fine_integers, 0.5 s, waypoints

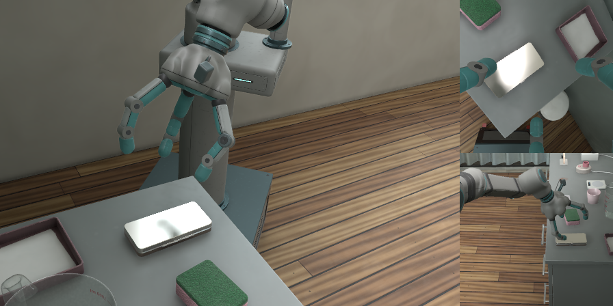R 716 120 136, 49 -20 -85, -27 -96 7, 119, tips 0 -70 179, 60 34 178, -60 35 179. Camera 1326 339 573, -82 -15 -55, -24 97 9
71639,12039,13597,28702,-3660,8059,11922,0,-6975,17858,6000,3414,17837,-5991,3515,17873

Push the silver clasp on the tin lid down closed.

71074,11857,14260,28925,-3748,8273,11929,0,-6968,17843,5995,3435,17836,-6031,3525,17874
